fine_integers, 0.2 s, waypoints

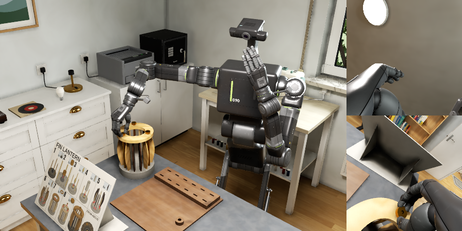R 418 -495 1078, 1 0 -100, 91 -41 0, 14, tips 12 32 123, 24 61 124, 6 62 125, -10 43 56, -22 42 51. L 221 38 1453, -58 -62 53, -65 -4 -76, 96, tips 15 12 123, 21 -106 124, 4 -106 125, -13 -107 122, -28 -104 102. Base. Camera 1669 294 1885, -83 -35 -44, -39 92 0
41819,-49522,107825,-26342,-17096,-108,1421,1226,3239,12320,2429,6135,12430,620,6184,12472,-1011,4258,5581,-2191,4183,5083,22071,3841,145330,-1761,-11648,17362,9600,1506,1197,12309,2108,-10566,12423,398,-10620,12530,-1253,-10690,12154,-2813,-10437,10222,0,0,0

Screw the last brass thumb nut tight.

41855,-49642,107806,-27990,-14397,-41,0,2098,6130,11075,2119,4841,11945,558,4673,11776,-1061,4215,5611,-2147,4158,5117,22079,3805,145326,-1754,-11649,17360,9600,1502,1195,12310,2112,-10563,12425,397,-10616,12531,-1257,-10692,12153,-2817,-10435,10224,1,-8,1
